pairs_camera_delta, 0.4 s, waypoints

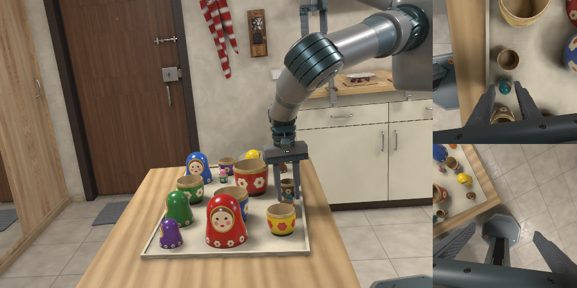R 373 -381 1632, 11 95 29, 64 -29 71, 128. L 221 159 1335, 11 95 29, -99 12 -2, 43. Base. Camera 1461, -11 -95 -29

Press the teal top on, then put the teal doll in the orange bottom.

R: position x=+1 y=+0 z=+0 rotation rx=+0.0 ry=+0.0 rz=+0.1 | L: position x=+0 y=+1 z=+0 rotation rx=+0.0 ry=-0.1 rz=+0.1 | base forward=+0 left=+0 turn_left=+0.0
